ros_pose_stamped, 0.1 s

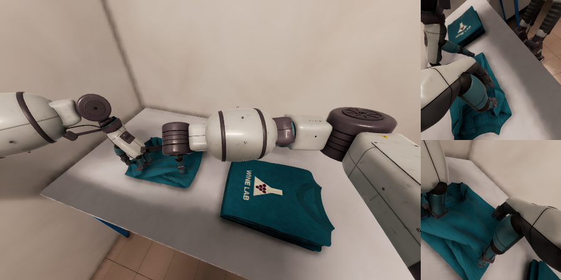R 609 190 81, 3 1 -100, 98 21 3, 119, tips 21 -12 152, 30 128 154, 6 128 154. L 533 375 94, 2 27 -96, 6 96 27, 30, tips 21 -33 153, 29 -83 154, 6 -83 154. Base. Head 9 43. Camera 229 12 561, 72 11 -68, 15 -99 0
right_pose: {position: {x: 0.6086, y: 0.1904, z: 0.0814}, orientation: {x: 0.630, y: 0.776, z: 0.013, w: 0.006}}
right_gripper: {position: 0.1190}
right_thumb: {thumb_x: 0.0209, thumb_y: -0.0117, thumb_z: 0.1525}
right_index: {index_x: 0.0298, index_y: 0.1279, index_z: 0.1539}
right_middle: {middle_x: 0.0055, middle_y: 0.1282, middle_z: 0.1545}
left_pose: {position: {x: 0.5335, y: 0.3749, z: 0.0944}, orientation: {x: 0.033, y: 0.990, z: 0.134, w: 0.004}}
left_gripper: {position: 0.0300}
left_thumb: {thumb_x: 0.0211, thumb_y: -0.0329, thumb_z: 0.1531}
left_index: {index_x: 0.0294, index_y: -0.0832, index_z: 0.1542}
left_middle: {middle_x: 0.0060, middle_y: -0.0833, middle_z: 0.1541}
base: {forward: 0.0000, left: 0.0000, turn_left: 0.000}
head: {pan: 0.149, tilt: 0.751}

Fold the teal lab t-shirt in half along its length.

right_pose: {position: {x: 0.5995, y: 0.1812, z: 0.0676}, orientation: {x: 0.660, y: 0.751, z: 0.007, w: 0.007}}
right_gripper: {position: 0.1187}
right_thumb: {thumb_x: 0.0210, thumb_y: -0.0109, thumb_z: 0.1531}
right_index: {index_x: 0.0298, index_y: 0.1275, index_z: 0.1539}
right_middle: {middle_x: 0.0056, middle_y: 0.1285, middle_z: 0.1545}
left_pose: {position: {x: 0.5323, y: 0.3656, z: 0.0915}, orientation: {x: 0.033, y: 0.990, z: 0.137, w: 0.004}}
left_thumb: {thumb_x: 0.0209, thumb_y: -0.0330, thumb_z: 0.1531}
left_index: {index_x: 0.0294, index_y: -0.0834, index_z: 0.1542}
left_middle: {middle_x: 0.0060, middle_y: -0.0837, middle_z: 0.1539}
base: {forward: -0.0001, left: 0.0000, turn_left: 0.000}
head: {pan: 0.148, tilt: 0.751}
